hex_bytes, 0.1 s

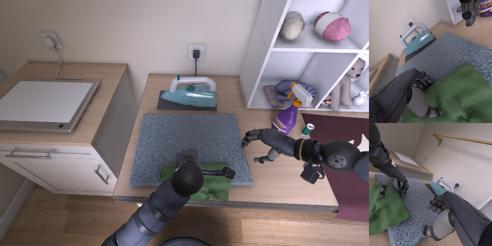R 220 504 297, -37 92 13, -58 -34 74, 43, tips 14 18 124, 21 76 125, 4 76 125, -13 77 122, -27 79 110. L 30 584 272, 5 100 3, 3 3 -100, 66, tips 15 -6 125, 21 -86 125, 4 -87 125, -13 -87 121, -27 -84 111. Base. Head 0 50. Camera 1368, 0 77 64, 100 0 0

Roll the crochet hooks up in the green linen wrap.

8008008008008008008D68008008008008008008008008008008008008008008008047F48047F38007FF6638007F280080081F80080082180180081E800800800800800800800800800
